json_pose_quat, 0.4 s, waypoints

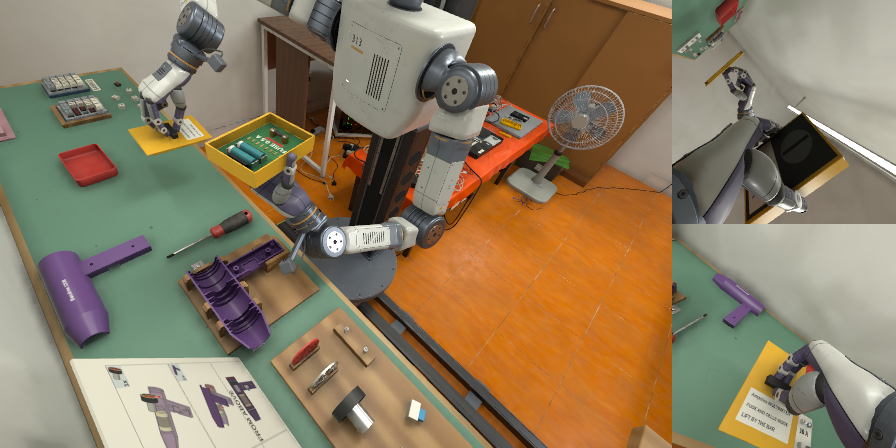R 551 -193 955, 4 -2 -100, 100 -2 4, 9, tips 15 34 124, 23 57 126, 7 58 125, -10 43 56, -22 41 51. L 505 119 1067, 9 -11 99, -33 93 13, 96, tips 14 10 123, 21 -109 122, 4 -105 126, -13 -103 122, -28 -101 104. Base. Camera 757 511 1399, -53 -43 -73, -73 66 14
{"right": {"position": [0.551, -0.193, 0.955], "rotation": [0.020, 0.713, 0.701, 0.007], "gripper": 0.009, "thumb": [0.015, 0.034, 0.124], "index": [0.023, 0.057, 0.126], "middle": [0.007, 0.058, 0.125], "ring": [-0.010, 0.043, 0.056], "little": [-0.022, 0.041, 0.051]}, "left": {"position": [0.505, 0.119, 1.067], "rotation": [0.982, 0.061, 0.034, 0.173], "gripper": 0.096, "thumb": [0.014, 0.010, 0.123], "index": [0.021, -0.109, 0.122], "middle": [0.004, -0.105, 0.126], "ring": [-0.013, -0.103, 0.122], "little": [-0.028, -0.101, 0.104]}, "base": [0.000, 0.000, 0.000]}

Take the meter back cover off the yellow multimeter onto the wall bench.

{"right": {"position": [0.560, -0.247, 0.874], "rotation": [0.019, 0.727, 0.687, 0.008], "gripper": 0.000, "thumb": [0.019, 0.057, 0.115], "index": [0.021, 0.044, 0.120], "middle": [0.005, 0.048, 0.120], "ring": [-0.010, 0.042, 0.056], "little": [-0.021, 0.041, 0.051]}, "left": {"position": [0.505, 0.118, 1.067], "rotation": [0.983, 0.059, 0.038, 0.172], "gripper": 0.087, "thumb": [0.014, -0.040, 0.123], "index": [0.020, -0.072, 0.128], "middle": [0.005, -0.088, 0.127], "ring": [-0.012, -0.092, 0.124], "little": [-0.028, -0.102, 0.104]}}
